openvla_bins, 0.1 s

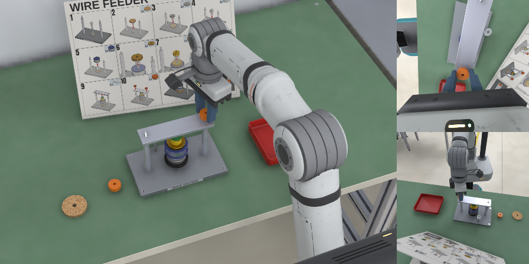R 17 -45 1459, -2 65 76, -62 -60 50, 28. Camera 2099, 2 -65 -76

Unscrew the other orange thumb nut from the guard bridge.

128 128 128 129 99 93 41
